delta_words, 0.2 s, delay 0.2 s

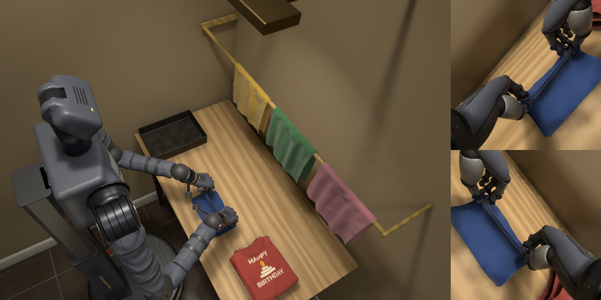R 54 1385 620, -1 100 -1, 61 1 79, 0, tips 16 44 122, 21 58 126, 4 55 124, -12 52 122, -27 54 109. L -35 1384 760, 0 100 0, -98 0 -22, 0, tips 16 -44 123, 21 -58 126, 4 -55 124, -13 -52 122, -28 -54 109. Base. Camera 2248, 3 81 59, 100 -4 0

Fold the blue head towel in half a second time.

R right 12 down 14 away 7 tipnear 4 cw 2 tipleft 3t501510496i499490497m500498499r500500500l500500500 L right 17 down 15 away 8 tipnear 1 cw 3 tipleft 6t501488495i500510497m500502499r500500500l500500500 B500500500
